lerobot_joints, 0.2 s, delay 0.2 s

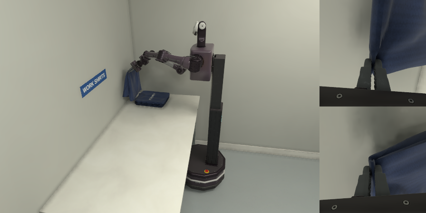R joints 41 10 8 75 -23 -59 105, 781 -318 1178, 82 0 -57, -57 0 -82, 7. L joints 98 -15 -119 37 -46 -18 57, 782 -81 1179, 82 0 -57, -57 0 -82, 5. Torso joints 876. Base. Camera -157 1910 1909, 27 -84 -47, -96 -28 -4
{"right_j1.pos": 40.5, "right_j2.pos": 10.1, "right_j3.pos": 7.8, "right_j4.pos": 74.7, "right_j5.pos": -23.2, "right_j6.pos": -58.9, "right_j7.pos": 104.9, "right_grip.pos": 6, "left_j1.pos": 97.9, "left_j2.pos": -15.4, "left_j3.pos": -118.6, "left_j4.pos": 36.9, "left_j5.pos": -46.2, "left_j6.pos": -17.6, "left_j7.pos": 57.2, "left_grip.pos": 4, "t1.pos": 875.7, "forward.pos": 0.0, "left.pos": 0.0, "turn_left.pos": 0.0}

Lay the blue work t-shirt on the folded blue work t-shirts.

{"right_j1.pos": 35.6, "right_j2.pos": 9.6, "right_j3.pos": 9.2, "right_j4.pos": 79.6, "right_j5.pos": -23.8, "right_j6.pos": -58.9, "right_j7.pos": 105.1, "right_grip.pos": 4, "left_j1.pos": 96.9, "left_j2.pos": -11.2, "left_j3.pos": -114.7, "left_j4.pos": 45.7, "left_j5.pos": -47.0, "left_j6.pos": -25.0, "left_j7.pos": 57.7, "left_grip.pos": 2, "t1.pos": 876.5, "forward.pos": 0.0, "left.pos": -0.1, "turn_left.pos": 0.0}
